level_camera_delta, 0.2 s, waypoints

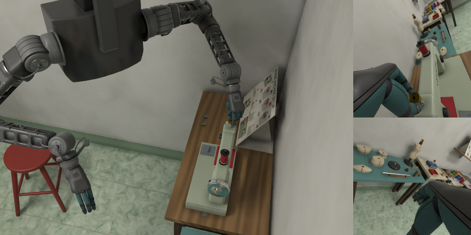R -315 1086 736, 0 100 0, 52 0 -86, 96, tips 15 -12 123, 21 106 124, 4 106 125, -13 107 122. L 267 1077 1141, 2 100 -2, -26 3 96, 9, tips 18 -30 124, 15 -63 126, 7 -45 63, -10 -43 56. Base. Camera 1355, 1 68 73, 100 -2 0

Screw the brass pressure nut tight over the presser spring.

R500500501500499500500 L500500499500559499491t499484495i503518494m500500500r500500500 B500500500
